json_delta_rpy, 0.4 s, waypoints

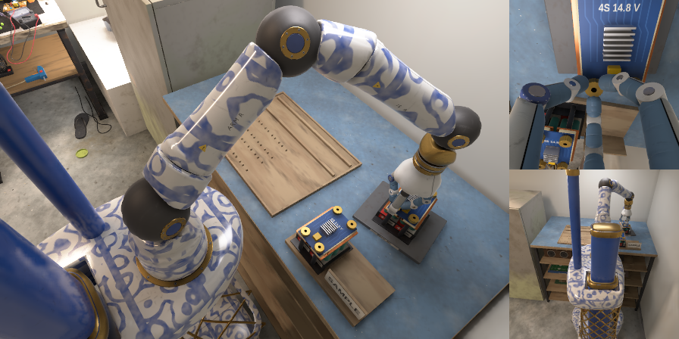R 529 -217 966, 0 1 -100, -36 -93 -1, 16, tips 0 -16 147, 14 6 146, -15 8 146. Base. Camera 16 -317 1597, 38 48 -79, 79 -61 2

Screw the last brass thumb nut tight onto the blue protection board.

{"arm": {"position": {"x": -2.9, "y": -1.0, "z": -1.2}, "rotation": {"roll": -0.6, "pitch": 0.4, "yaw": -50.7}, "grip": 0.10, "thumb": {"thumb_x": 0.0, "thumb_y": -0.3, "thumb_z": -0.4}, "index": {"index_x": -0.7, "index_y": 0.3, "index_z": -0.5}, "middle": {"middle_x": 0.9, "middle_y": -0.2, "middle_z": -0.4}}, "base": {"forward": -0.1, "left": 0.0, "turn_left": 0.0}}
